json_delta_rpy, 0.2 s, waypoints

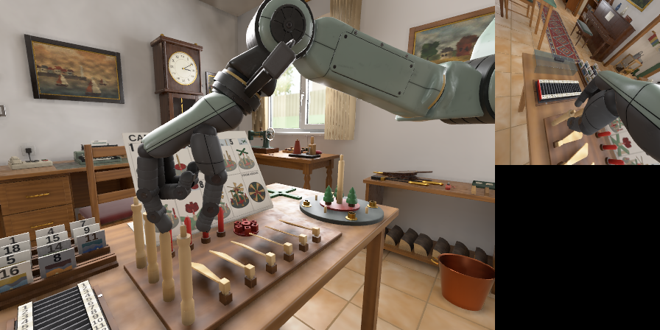R 192 701 158, 0 0 -100, 35 94 0, 16, tips 20 31 149, 20 81 150, 8 52 89, -14 49 79. Camera -105 724 273, 92 -35 -16, -35 -94 -1

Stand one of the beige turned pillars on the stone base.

{"arm": {"position": {"x": 0.0, "y": 0.2, "z": -26.2}, "rotation": {"roll": 0.1, "pitch": 0.0, "yaw": 0.0}, "grip": 0.08, "thumb": {"thumb_x": 0.0, "thumb_y": 6.0, "thumb_z": 0.0}, "index": {"index_x": 1.0, "index_y": -6.0, "index_z": 0.0}, "middle": {"middle_x": -0.1, "middle_y": 0.2, "middle_z": 0.3}, "ring": {"ring_x": 0.0, "ring_y": -0.3, "ring_z": -0.6}}}
